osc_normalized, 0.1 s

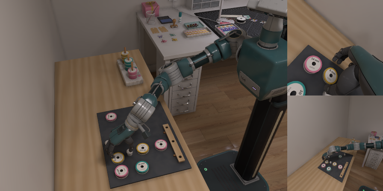R 706 37 84, 0 0 -100, 100 -5 0, 63, tips 15 8 124, 24 85 125, 6 86 125, -10 41 66, -21 39 59. Base. Camera 825 700 948, -25 -72 -64, -94 34 -3

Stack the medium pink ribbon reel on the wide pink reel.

[0.026, 0.080, -0.056, 0.000, 0.000, 0.000, -0.30, 0.000, 0.000, 0.000, 0.000, 0.000, 0.000, 0.000, 0.000, 0.000, 0.000, 0.000, 0.000, 0.000, 0.000, 0.000, 0.000, 0.000, 0.000]
